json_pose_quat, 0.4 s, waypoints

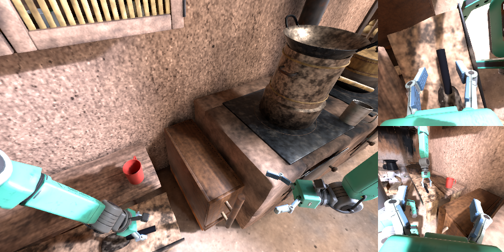R 311 -353 269, 39 92 -7, 91 -40 -12, 116. L 376 106 47, 2 -35 -94, -100 -5 0, 62. Base. Camera 122 -24 829, 69 -18 -70, -25 -97 0
{"right": {"position": [0.311, -0.353, 0.269], "rotation": [0.410, -0.634, -0.366, -0.545], "gripper": 0.116}, "left": {"position": [0.376, 0.106, 0.047], "rotation": [0.121, 0.714, -0.677, 0.128], "gripper": 0.062}, "base": [0.000, 0.000, 0.000]}

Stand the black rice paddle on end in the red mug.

{"right": {"rotation": [0.409, -0.633, -0.366, -0.545]}, "left": {"position": [0.377, 0.094, 0.003], "rotation": [0.119, 0.713, -0.679, 0.128]}}
